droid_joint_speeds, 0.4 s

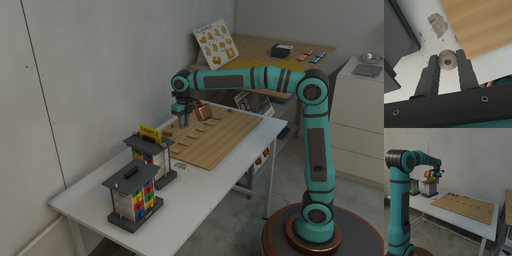R joints 7 5 93 0 82 -153, 703 -82 221, 0 0 -100, -56 -83 0, 24. Base. Camera 350 1400 1045, 18 -86 -48, -98 -20 -2

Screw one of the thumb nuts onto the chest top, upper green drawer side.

[-0.36, 0.08, -0.19, 0.00, 0.11, -0.06, 0.86, 0.000, 0.000, 0.000]
